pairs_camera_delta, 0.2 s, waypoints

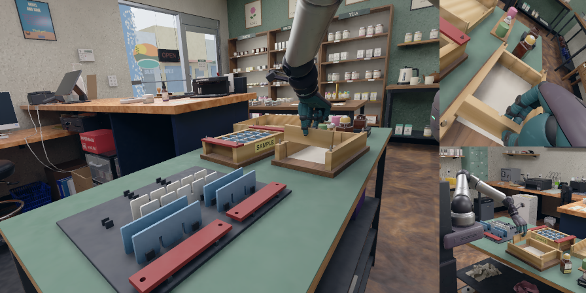R 277 -50 760, 4 94 33, 73 -25 64, 7, tips 15 34 124, 24 57 126, 6 57 125, -9 42 58, -20 39 56. Base. Camera 291, -8 -96 -26

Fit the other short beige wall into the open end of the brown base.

position x=+1 y=+5 z=+0 grip=-7 thumb thumb_x=+1 thumb_y=+12 thumb_z=-4 index index_x=-2 index_y=-7 index_z=-3 middle middle_x=+0 middle_y=-5 middle_z=-2 ring ring_x=+0 ring_y=+0 ring_z=+0 little little_x=+0 little_y=+1 little_z=+0 | base forward=+0 left=+0 turn_left=+0.0
